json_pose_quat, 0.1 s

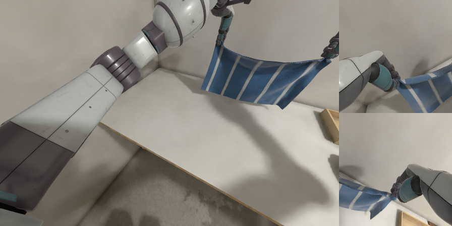R 828 -523 343, 20 -7 -98, 92 -33 21, 0, tips 19 56 151, 31 64 155, 6 62 151. L 970 -127 341, 20 -8 -98, -92 33 -21, 0, tips 20 -46 153, 31 -62 155, 8 -61 154. Base. Head 10 45. Camera 241 14 501, 70 12 -71, 17 -98 0
{"right": {"position": [0.828, -0.523, 0.343], "rotation": [0.087, 0.813, 0.572, 0.061], "gripper": 0.000, "thumb": [0.019, 0.056, 0.151], "index": [0.031, 0.064, 0.155], "middle": [0.006, 0.062, 0.151]}, "left": {"position": [0.970, -0.127, 0.341], "rotation": [0.060, -0.571, 0.814, -0.089], "gripper": 0.000, "thumb": [0.020, -0.046, 0.153], "index": [0.031, -0.062, 0.155], "middle": [0.008, -0.061, 0.154]}, "base": [0.000, 0.000, 0.000], "head": [0.173, 0.787]}

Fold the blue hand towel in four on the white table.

{"right": {"position": [0.839, -0.510, 0.343], "rotation": [0.087, 0.808, 0.580, 0.062], "thumb": [0.025, 0.085, 0.137], "index": [0.028, 0.040, 0.143], "middle": [0.006, 0.056, 0.148]}, "left": {"position": [0.973, -0.110, 0.341], "rotation": [0.061, -0.577, 0.809, -0.088], "thumb": [0.026, -0.083, 0.137], "index": [0.028, -0.038, 0.143], "middle": [0.007, -0.051, 0.149]}, "base": [-0.001, 0.000, -0.012]}
